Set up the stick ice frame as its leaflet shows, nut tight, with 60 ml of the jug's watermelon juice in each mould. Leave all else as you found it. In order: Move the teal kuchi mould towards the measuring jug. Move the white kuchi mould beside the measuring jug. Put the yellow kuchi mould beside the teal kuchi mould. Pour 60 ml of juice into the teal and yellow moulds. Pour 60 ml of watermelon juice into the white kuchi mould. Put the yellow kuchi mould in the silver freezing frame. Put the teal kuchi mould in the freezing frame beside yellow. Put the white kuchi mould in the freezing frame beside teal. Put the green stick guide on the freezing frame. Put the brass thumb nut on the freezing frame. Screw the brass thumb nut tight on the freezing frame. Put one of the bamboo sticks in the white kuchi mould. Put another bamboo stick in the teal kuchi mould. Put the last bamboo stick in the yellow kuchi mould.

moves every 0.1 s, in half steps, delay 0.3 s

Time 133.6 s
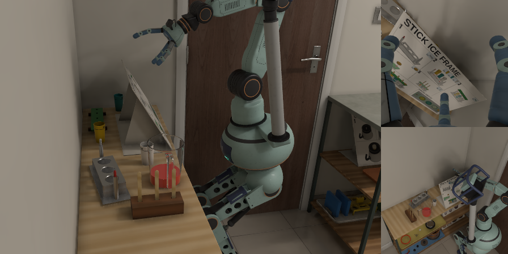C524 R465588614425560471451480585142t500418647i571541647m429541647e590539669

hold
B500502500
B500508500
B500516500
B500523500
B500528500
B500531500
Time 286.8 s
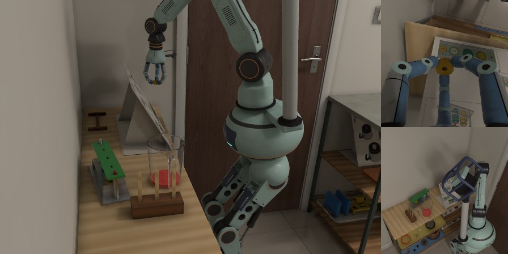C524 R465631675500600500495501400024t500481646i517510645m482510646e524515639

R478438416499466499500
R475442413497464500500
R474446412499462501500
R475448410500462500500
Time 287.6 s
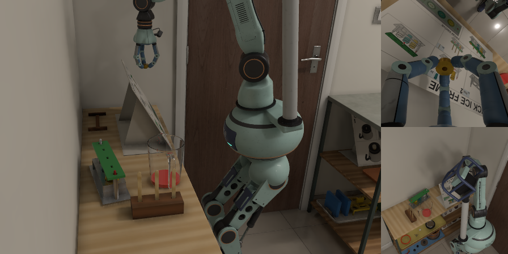C524 R455603636501600501547501412024t500481646i517510645m482510646e535510626

R471478400499458499500
R470488399500458500500
R470494399499458501500
R470502399497458500500
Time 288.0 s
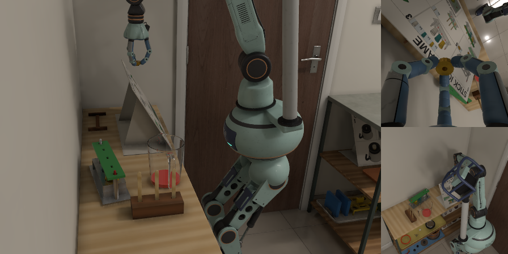C524 R449597617501600501569500428024t500481646i517510645m482510646e532511622

R470510399497456500500
R469516397499456501500
R469518400499458501500
R470522402499458501500
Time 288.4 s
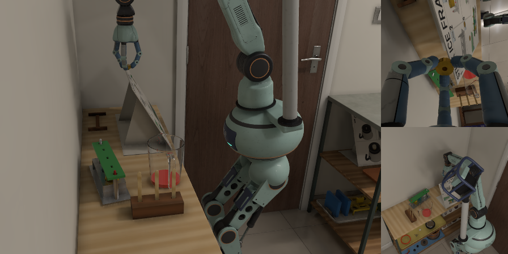C524 R442598596501600501589500454024t500481646i517510645m482510646e524515616

R470528404499458501500
R473540410497458500500
R474556417497458500500
R475572430499462501500
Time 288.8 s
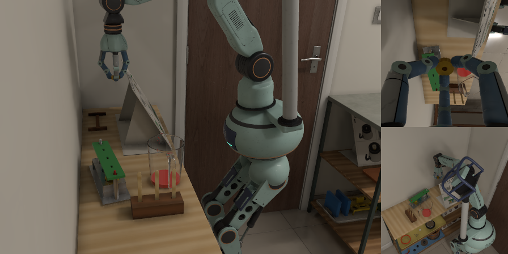C524 R436602574500600501599500484024t500481646i517510645m482510646e514523607

R477584441499466501500
R481592454499470501500
R485598464499472501500
R485594473499476501500
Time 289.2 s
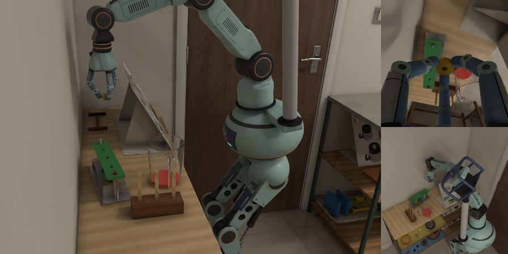C524 R430617558501600501599499513024t500481646i517510645m482510646e505534597

R488584478499480501500
R493564487499488501500
R497544494t500512495i488492494
R500522497
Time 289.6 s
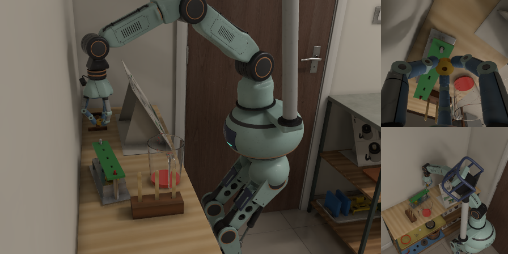C524 R427637552501600501595499531024t500481646i517510645m482510646e498544592

R500506500500500500500
hold
hold
R500506503
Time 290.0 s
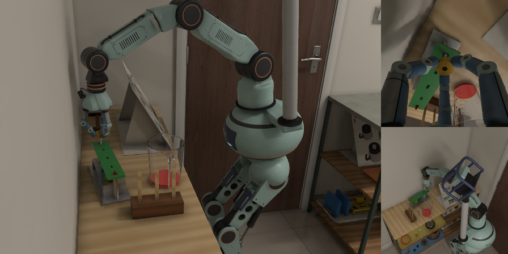C524 R427643551501600500594499533024t500481646i517510645m483510646e497547590

R500512503501500501500t500511495i489493495m512492494
R500514503
R501512501
R500514500
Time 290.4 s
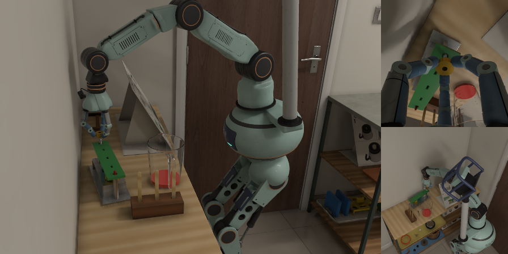C524 R427644551500600501594500533024t500481646i518510646m482510646e497547590

R500514500
R500518500
R500516500t500510495i490493495m512493494
hold
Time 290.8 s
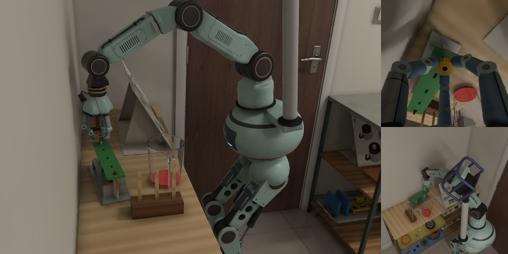C524 R427647551500600501594500534024t500481646i517510646m482510646e496548590

R499502501500508500500
R499502501500546500500t500511495i488492494m513492493
R499502501500586500500i487492493m514491492
R499502501500604500500t500512495m515490492
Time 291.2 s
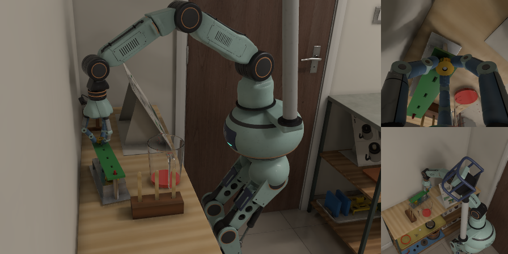C524 R427649551500600501596500527024t500481646i518510646m482511646e496549590

R499500501500610500500i486492493
R499500501500610500500
R500502500499608501500
R500502500499610501500m514490492
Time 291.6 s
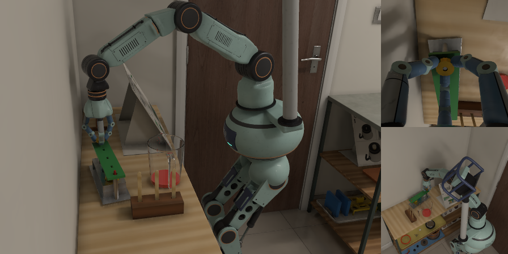C524 R427649551500600501588500452024t500481646i518510646m483511646e495549590

R500500500500610500500t500511495i487492494m513490493
R499502499499608499500
R499502499499610499500
R499502501500610500500t500511495i487493494m512491494
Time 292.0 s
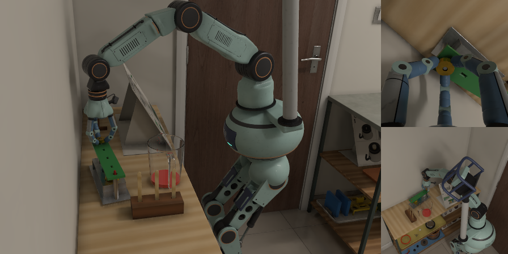C524 R427649551500600501535501406024t500481646i518510646m483511646e496549590

R497502500500610500500i487494494
R499502499499610501500t500510495m511491494
R497502500499610501500
R497502500500610500500
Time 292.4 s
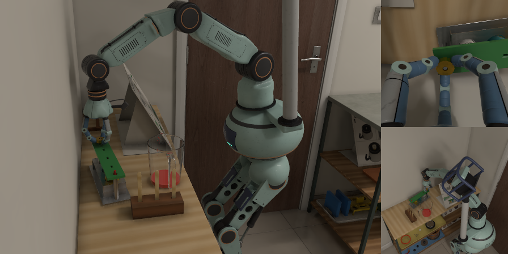C524 R427649551501600501456501410024t500481646i518510646m483510645e495550590

R497502500500610500500t500513494i485494493m512491493
R497502500500610500500t500514494i484493492m514491492
R499502501499608501500t500515493i484493492m515490492
R499502501499610501500
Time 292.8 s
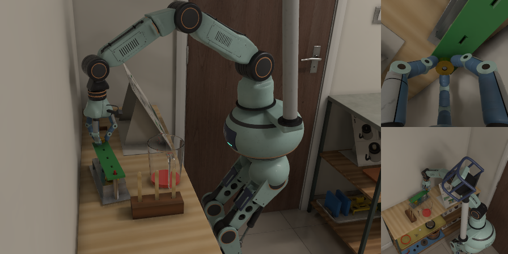C524 R427649551500600501404501471024t500480646i518509646m483510645e495550590

R497500500500610500500
R497502500500610500500
R499502501500602500500
R499500501500564500500m516491491
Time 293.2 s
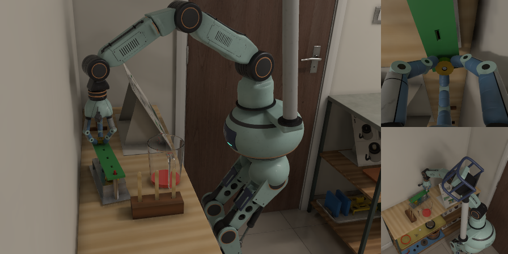C524 R427649551501600501413500550024t500480646i517510645m483509645e495550590

R499502501500524500500
hold
hold
Rt500511495i489494495m512493494
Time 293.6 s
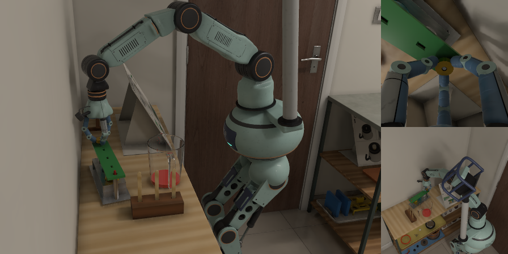C524 R427649551501600501447500585024t500480646i517510645m482509645e495550590

Rt500504498i496498498m504497498
Rt500499500i501501500m499500500
Rt500497500i503502500m497502500
Rt500497500
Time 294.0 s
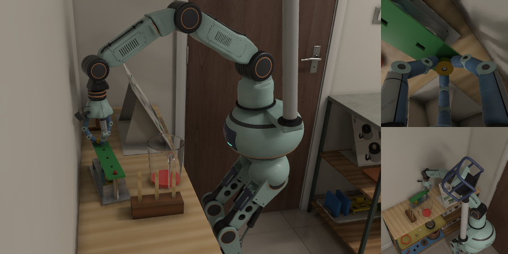C524 R427649551501600501448500585024t500480646i517510645m482509646e495550590

hold
R500500500500492500500
R500500500500454500500
R500500500500414500500t500499500i501501500m499501500
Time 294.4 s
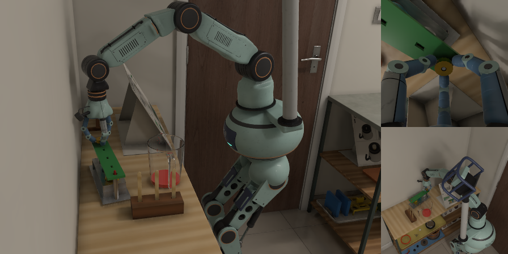C524 R427649551501600501447500585031t500476646i520512645m479511646e495550590

R500500500500394500500i502501501m499501501
R500498500500390500500
R500498500500392500500t500499501m499501501
R500500500500392500500
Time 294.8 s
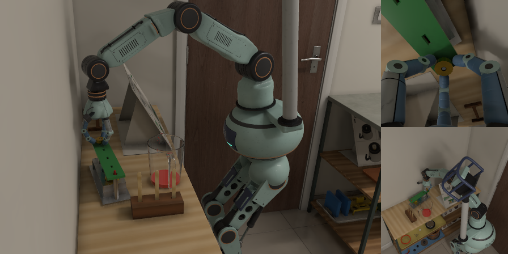C524 R427649551501600501411500546033t500475646i521512646m479512646e495550590

R500500500500392500500
R500500500500390500500
R500500500501390501500
R500500500501390501500
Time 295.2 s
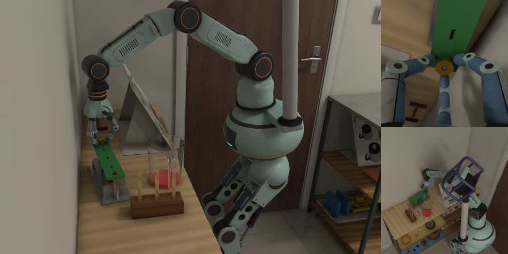C524 R427649551500600501409501458035t500474647i522513646m478513647e495549590

R500500500501390499500
R500502500501390499500
R499502499500390500500
R500500500500390500500
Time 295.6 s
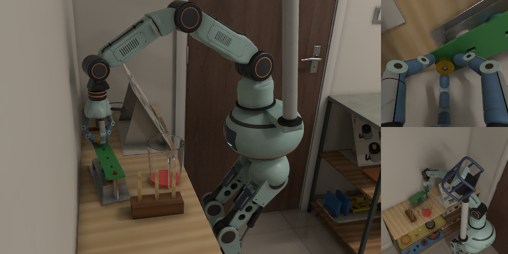C524 R427649551500600501460501408035t500474647i522513646m478513647e495549590

R500498500500390500500
R500500500500390500500
R500500500500392500500
R500500500501392501500
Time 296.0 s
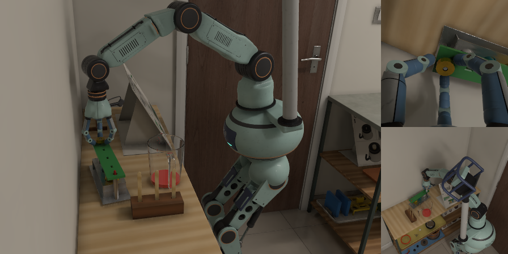C524 R427649551500600501549500413035t500474647i522513646m478513647e495550590

R500500500501390501500
R500500500500390500500
R500500500501390499500
R500500500500398500500
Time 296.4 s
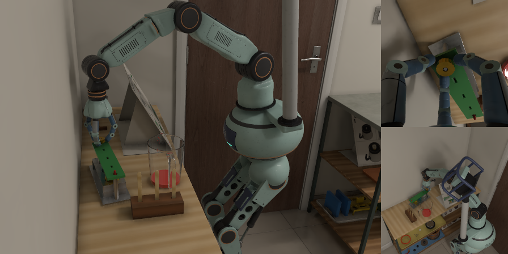C524 R427649551500600501597500476035t500474647i522513646m478513647e496549590

R500500500500436500500
R500500500500476500500
R500500500
hold
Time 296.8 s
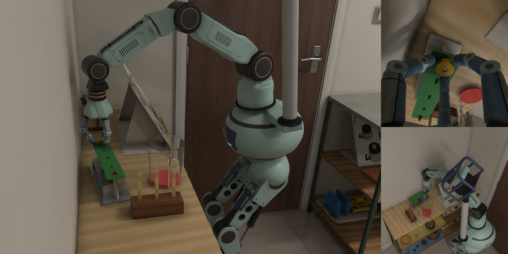C524 R427649551500600501595499533035t500474647i522513646m478513647e495550590

Rt500506500i496498500m505497500
hold
Ri496498500
Rt500503498i496498498m505497497
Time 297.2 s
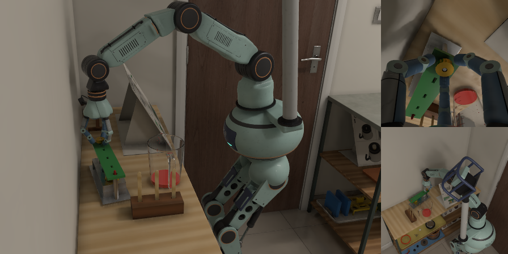C524 R427649551500600501594499534033t500476647i521512646m479512647e495550590

R500500500500508500500t500506496i493496496m509495495
R500500500500546500500t500503498i496498498m506497497
R500500500500586500500t500505498i495497498m507496497
R499498501500604500500t500508496i490496495m511492494
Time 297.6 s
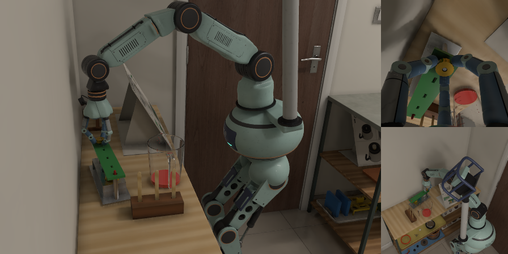C524 R427649551500600501595499532026t500480646i518510646m481511646e495550590

R499500501500608500500t500512495i484493492m516488491
R500500500500610500500t500513494i482492490m518487489
R500498500500610500500t500515493i478490488m521485487
R500498500500608500500
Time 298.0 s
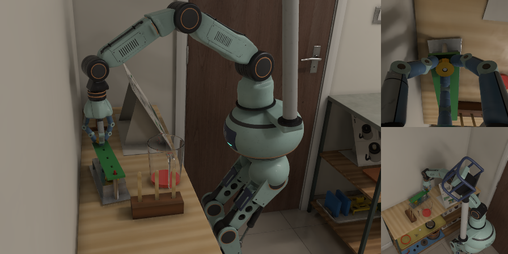C524 R427650551501600501588500453024t500481645i518509645m482512646e495550590

R499498499500610500500
R499498499500610500500i479491489m519486488
R497498500499610501500t500514493i479492489
R497498500499610501500
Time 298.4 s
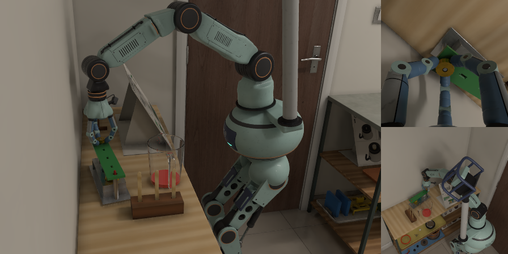C524 R427650551501600501536501407024t500481645i518509645m483511646e495550590

R497498500500610500500i479493489m517486489
R497498500500610500500
R497498500500610500500
R497498500499610501500
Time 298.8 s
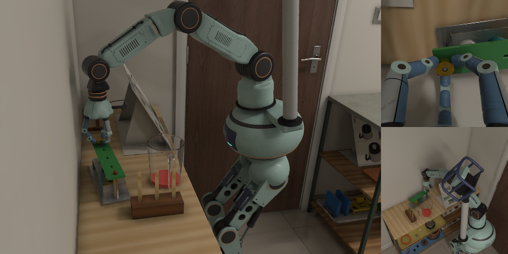C524 R427650551501600501456501410024t500481645i518509645m483511646e495550590

R497498500499608501500
R497498500500610500500
R496498501500610500500
R497498503499608501500
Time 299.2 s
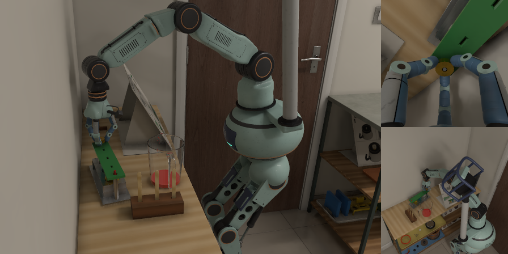C524 R427650551501600501402501481024t500481645i518509645m483510646e495550590

R499498501499610501500
R499498501500610500500t500516492i479493489m518486488
R499498501500602500500
R499498501501564501500
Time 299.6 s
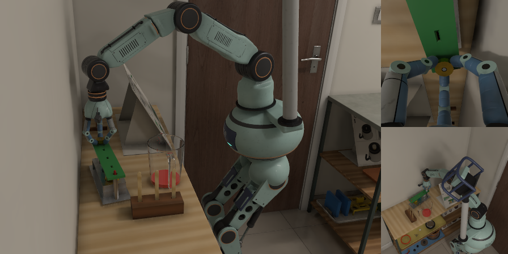C524 R427650551500600501413500550024t500480646i517509645m483510646e495550590

hold
R499498501500504500500
hold
hold
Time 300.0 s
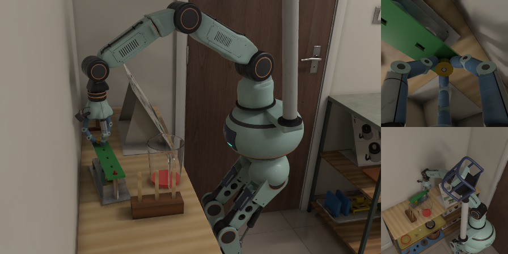C524 R427650551500600501447499585024t500480646i516510645m482509646e495550590

Rt500512495i486493493m515490492
Rt500504499i495498498m506497498
Rt500499500i501500500m499500500
Rt500497500i502502500m497501500
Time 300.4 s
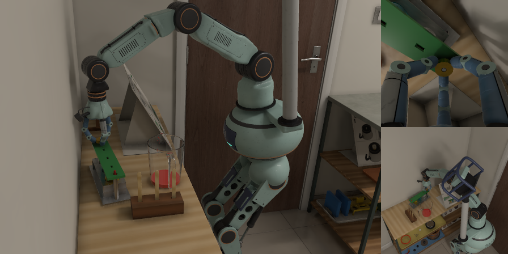C524 R427650551501600501447500585024t500480646i516510645m481509646e495550590

hold
hold
R500500500500492500500
R500500500500454500500
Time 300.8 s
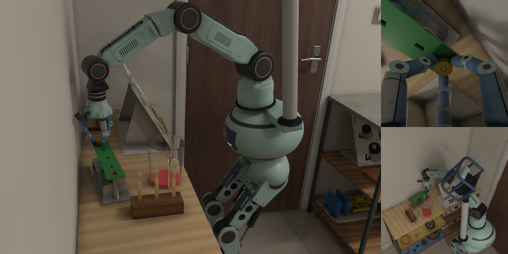C524 R427649551500600501447499585030t500476646i518511645m479510646e495550590

R500500500500414500500
R501500501500394500500
R500500500500390500500
R500500500500390500500
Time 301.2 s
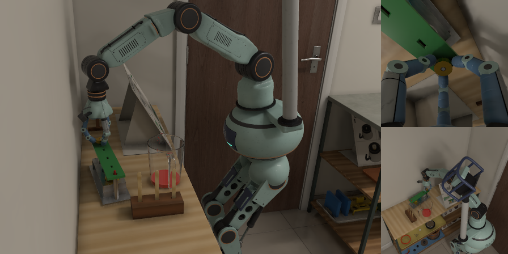C524 R427649551500600501423500563031t500476646i518512645m478510646e495550590

R500502500500390500500
R500500500500390500500
R500500500503392500500
R500500500503390500500
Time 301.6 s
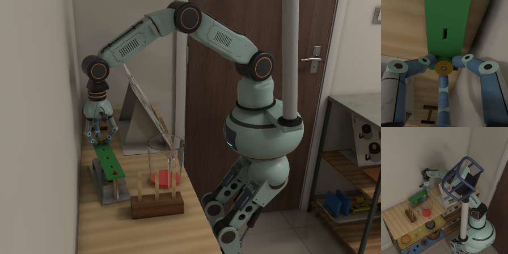C524 R427650551500600501401500486031t500476646i519512645m478510646e495550590

R500500500500390500500i500499500
R500500500500392500500
R500500500500390500500
R500500500501390499500i500498499
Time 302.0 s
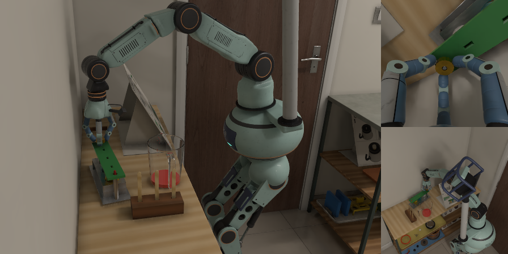C524 R427650551500600501451501413031t500476646i519512645m478510646e495550590

R500500500501390499500i499498499
R500500500500390500500
R501500501500390500500
R500500503500392500500
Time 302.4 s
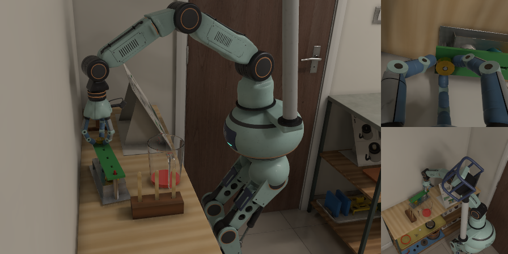C524 R427650551501600501520501402032t500476646i520512645m478510646e495550590

R500500500500392500500
R499500499500390500500
R500500500501390501500
R500500500501390501500
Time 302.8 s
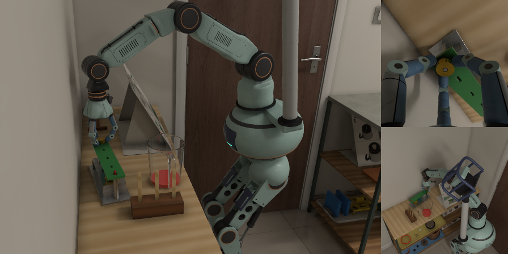C524 R427650551501600501590500457031t500476646i519511645m478510646e495550590

R500500500500398500500i499500500
R500500500500436500500
R500500500500476500500
hold
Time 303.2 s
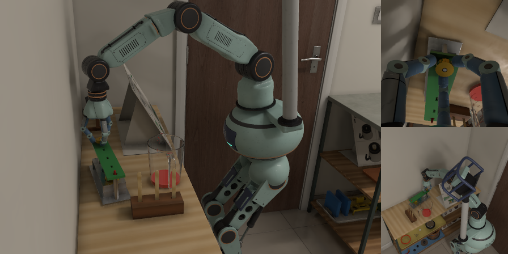C524 R427650551500600501595500531031t500476646i519511645m478510646e495550590

hold
Rt500504501i499499502m505500501
hold
Rt500499500i502501501m501501500
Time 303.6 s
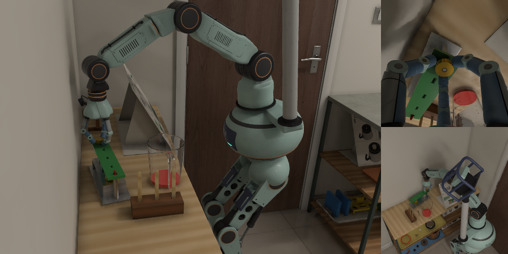C524 R427650551500600501594500535030t500476646i518511645m478510646e495550590

Rt500502498i497498498m505498497
R500500500500508500500t500504497i495497497m507497496
R500500500500546500500t500504498
R499500501500586500500t500506497i492495496m510495495
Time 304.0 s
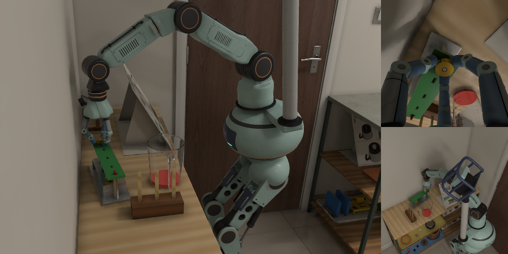C524 R427650551500600501594500535028t500478646i519511646m480511647e495550590

R499498501500606500500t500510496i486493493m514491492
R499498501500610500500t500512495i483492491m516489491
R500498500499608501500t500513494i481491489m519487489
R500498500499610501500t500514493i479489487m521486487
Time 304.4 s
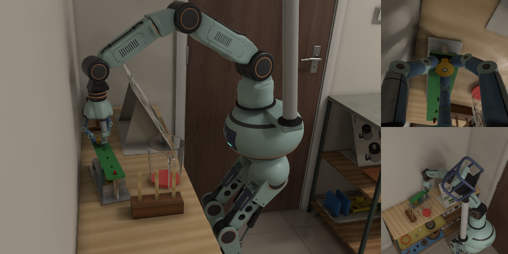C524 R427650551500600501596500472024t500481645i518510645m482511646e495550590

R500498500500610500500t500516492i476488486m523485485
R497498500500608500500
R497498500500608500500
R497498500499610501500
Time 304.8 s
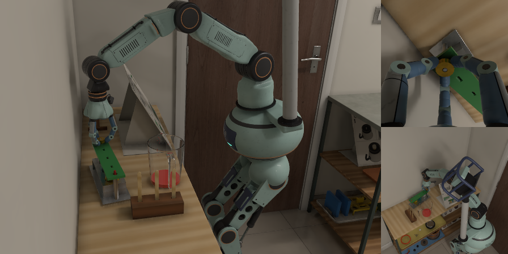C524 R427650551500600501554501416023t500481645i517510645m483511645e495550590

R497498500499610501500
R497498500499610501500i476489486m521485486
R497498500500610500500
R497498500500610500500
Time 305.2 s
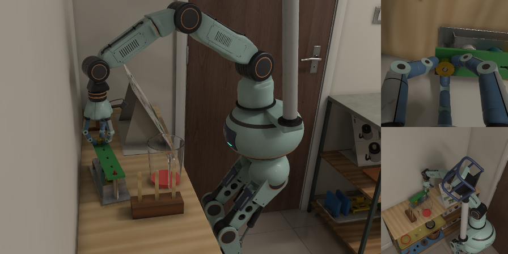C524 R427650551500600501466501406023t500481645i518509645m484510645e495550590

R497498500499610501500
R499498501499610501500
R499498501499608501500i477491487m521487487
R499498501499610501500
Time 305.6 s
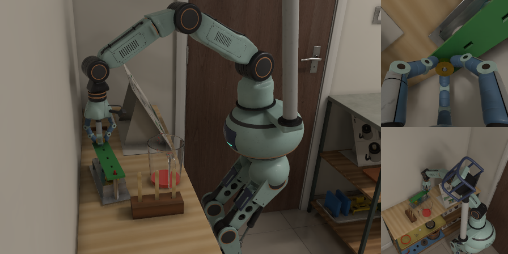C524 R427650551500600501413501451023t500481645i517509645m483509645e495550589

R499498501500610500500
R497498503500610500500
R497498503499608501500
R497498503499602501500
